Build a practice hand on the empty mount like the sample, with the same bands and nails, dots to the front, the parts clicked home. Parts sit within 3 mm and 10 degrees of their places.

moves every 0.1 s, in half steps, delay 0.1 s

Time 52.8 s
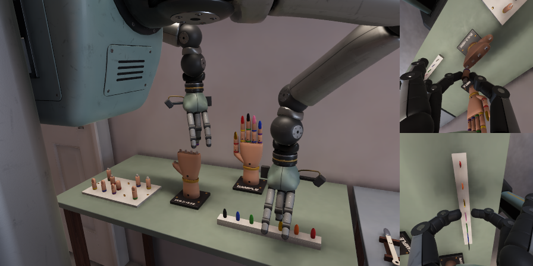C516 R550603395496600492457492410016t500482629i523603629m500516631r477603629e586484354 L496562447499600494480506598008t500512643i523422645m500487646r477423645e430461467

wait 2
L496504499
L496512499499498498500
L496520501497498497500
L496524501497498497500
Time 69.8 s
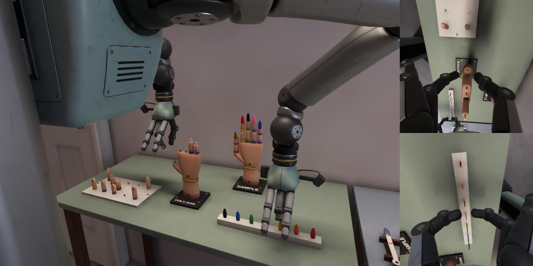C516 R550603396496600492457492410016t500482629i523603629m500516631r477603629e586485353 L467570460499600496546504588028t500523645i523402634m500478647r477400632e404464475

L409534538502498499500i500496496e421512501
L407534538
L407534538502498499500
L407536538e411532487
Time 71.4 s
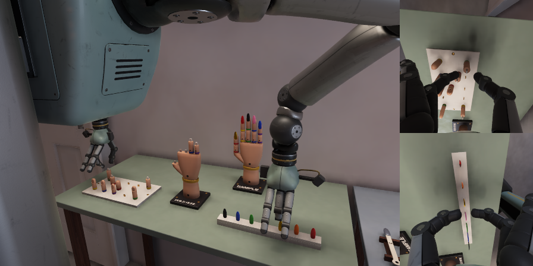C516 R550603396496600492457492410016t500482629i523603629m500516631r477603629e586484354 L401597490501600500544500590028t500524645i523403634m500478647r477398629e348481463

Li500496496
hold
L501498498i500496497
Li500498498
Li500497497
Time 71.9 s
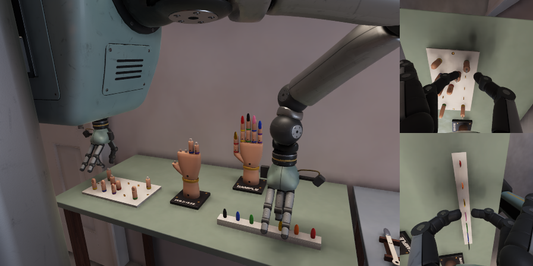C516 R550603396496600492457492410016t500482629i523603629m500516631r477603629e586484354 L402597490500600500544500590028t500524645i523399631m500478647r477398629e348481463

hold
hold
hold
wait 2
L501508498
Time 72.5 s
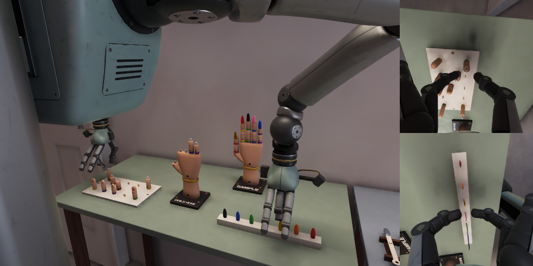C516 R550603396496600492457492410016t500482629i523603629m500516631r477603629e586484354 L402597490500600500544500590028t500524645i523397629m500478647r477398629e348481463

L501520496
L499530496
L499536498t500499500m500502500
L499532498t500495500m500505500
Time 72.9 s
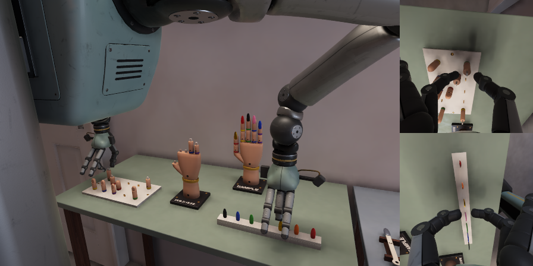C516 R550603396496600492457492410016t500482629i523603629m500516631r477603629e586484354 L402602489500600500544500590028t500523645i523397629m500478647r477398629e349483463

L499522498
L499510498t500495500m500505500
Lt500495500m500505500
Lt500495500m500505500
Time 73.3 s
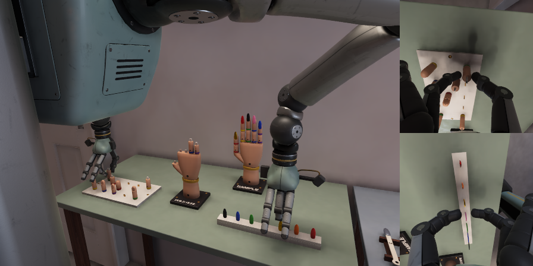C516 R550603396496600492457492410016t500482629i523603629m500516631r477603629e586484354 L402607489500600500544500590018t500519645i523397629m500484647r477398629e351485464

Lt500498500m500505500
Lt500488495i500503502m500520491r500502502
Lt500474486i500506505m500539475r500505504
Lt500465477i500506505m500548460r500506505
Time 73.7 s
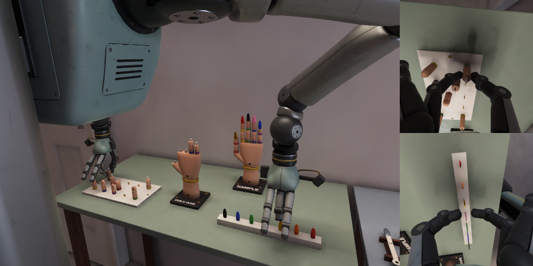C516 R550603396496600492457492410016t500482629i523603629m500516631r477603629e586484354 L402606489500600500544500590012t500516645i523399630m500487647r477398630e351485464

Li500506505r500506505
Lt500468480i500506505m500546464r500506505
Lt500473486i500507505m500541472r500507505
L500496500t500479490i500507504m500535479r500507504
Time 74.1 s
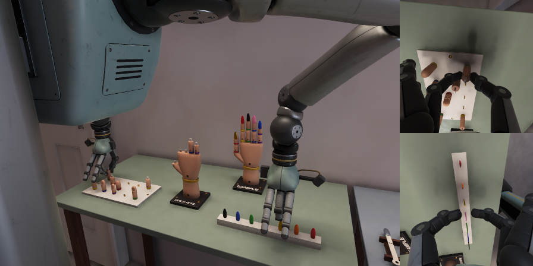C516 R550603396496600492457492410016t500482629i523603629m500516631r477603629e586484354 L402606489500600500544500590010t500514643i523408637m500487646r477407637e351485464

L500484500t500484494i500507504m500527486r500507504
L503470497t500484494i500507504m500526487r500507504
L520462488i500507504r500507504
L540458479t500483493i500507504r500507504
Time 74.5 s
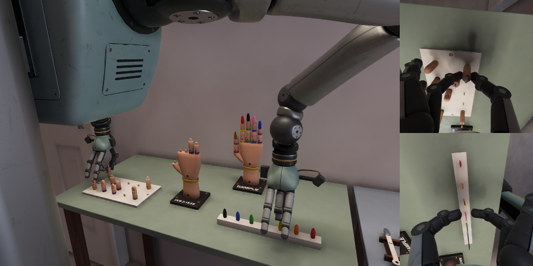C516 R550603396496600492457492410016t500482629i523603629m500516631r477603629e586484354 L404601489501600500544500590011t500516644i523416642m500487646r477416642e350483464

L561452473i500506503r500507503
L574450467e544484525
L580448466498500501500e554480529
L579450464e557482528
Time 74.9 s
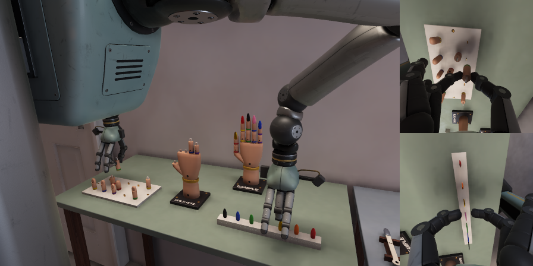C516 R550603396496600492457492410016t500482629i523603629m500516631r477603629e586485354 L419591482500600500544500590011t500516644i523422645m500487646r477423645e358480468

L579450462
L577452464498500501500
L579454464
L581454463
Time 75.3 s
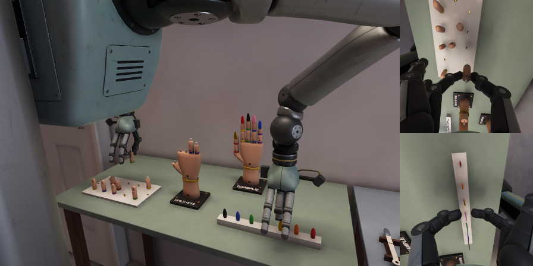C516 R550603396496600492457492410016t500482629i523603629m500516631r477603629e586485353 L437580474500600499544501590011t500516644i523422645m500487646r477423645e371476473

L581452463498498501500
L581454463e585466514
L581454463498500501500e589452508
L581454463e592448502
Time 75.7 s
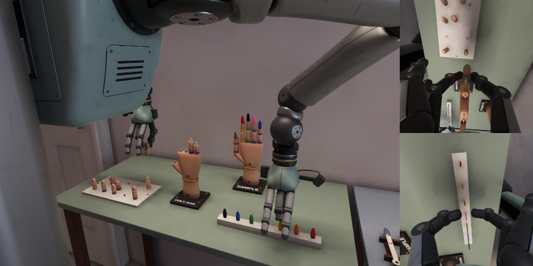C516 R550603396496600492457492410016t500482629i523603629m500516631r477603629e586485353 L453571467500600498543502590011t500516644i523422645m500487646r477423645e384472475

L581456463e592448495
L583456463
L581460463498500501500
L579460464e587460478
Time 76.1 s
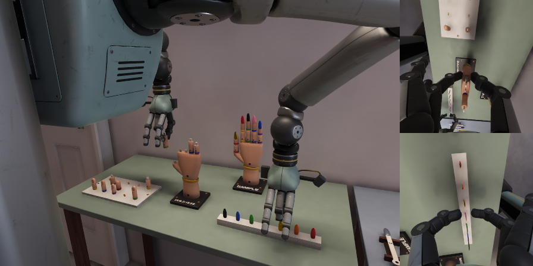C516 R550603395496600492457492410016t500482629i523603629m500516631r477603629e586485353 L473561457499600497543503590011t500516644i523422645m500487646r477423645e408461474

L570468468e577462477
L557478472e557482482
L534496480
L514510492
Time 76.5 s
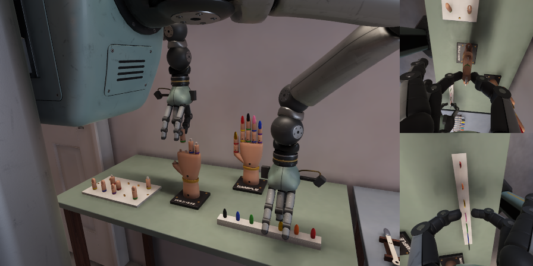C516 R550603395496600493457492410016t500482629i523603629m500516631r477603629e586484354 L486556451498600497543504590011t500516644i523422645m500487646r477423645e419455470

L503510497
hold
hold
L498498499
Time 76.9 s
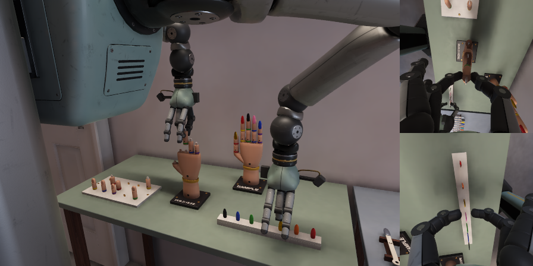C516 R550603396496600492457492410016t500482629i523603629m500516631r477603629e586484354 L487558451499600497543504590011t500516644i523422645m500487646r477423645e422456469

hold
hold
L494500502
hold
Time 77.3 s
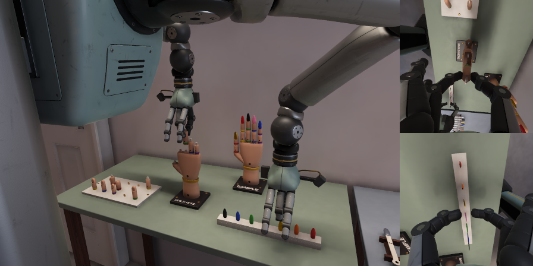C516 R550603395496600492457492410016t500482629i523603629m500516631r477603629e586484354 L487558451499600497544504590011t500516644i523422645m500487646r477423645e422456470

hold
hold
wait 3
L496504499
L496510499500498500500
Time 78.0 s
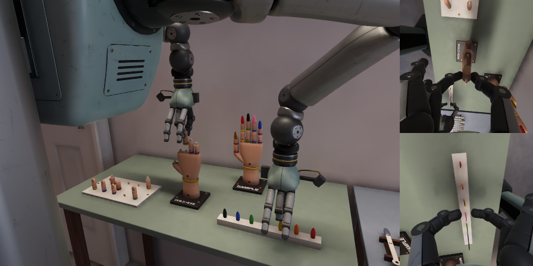C516 R550603395496600492457492410016t500482629i523603629m500516631r477603629e586484354 L487559451499600497544504590011t500516644i523422645m500487646r477423645e422457470

L498518499
L497524497
L497522497
L498514499
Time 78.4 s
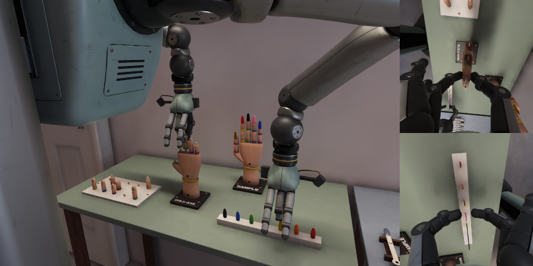C516 R550603395496600492457492410016t500482629i523603629m500516631r477603629e586484354 L487563451499600496543504590011t500516644i523422645m500487646r477423645e422459470

L498506499
hold
hold
hold
L496502499
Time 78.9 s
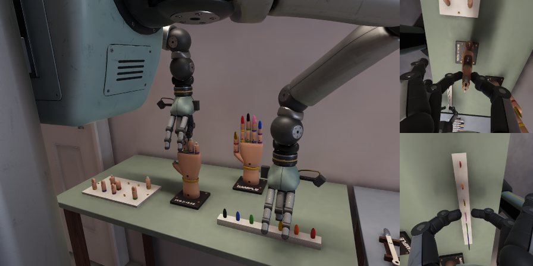C516 R550603395496600492457492410016t500482629i523603629m500516631r477603629e586484354 L487565451499600496543504590011t500516644i523422645m500487646r477423645e423460470

L496508499
L498514499
L498518499
L496522499t500479490m500531483
